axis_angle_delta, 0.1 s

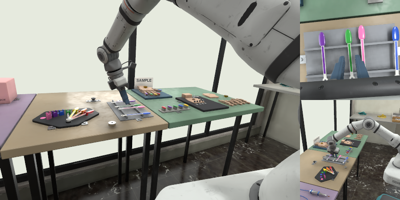R 687 179 845, 8 -36 -93, -98 -20 -1, 23. Camera -17 266 1060, 92 -27 -28, -26 -96 7

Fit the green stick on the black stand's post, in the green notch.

position: 0.0 0.0 -0.2; rotation: -0.04 0.00 1.00 0.4
